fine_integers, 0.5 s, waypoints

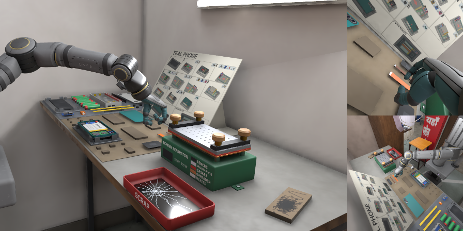R 593 -92 45, -1 0 -100, 99 -12 -1, 9, tips 14 25 91, 15 56 92, 5 37 63. Base. Camera 98 -946 353, 53 80 -26, 84 -54 4
59335,-9219,4544,-23501,-20748,149,879,1421,2474,9101,1470,5556,9189,497,3670,6256,0,0,0

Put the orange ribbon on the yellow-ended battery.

62425,-12071,1640,-23625,-20690,62,865,1457,2264,9092,1463,5273,9138,527,3661,6259,-1,-16,-1
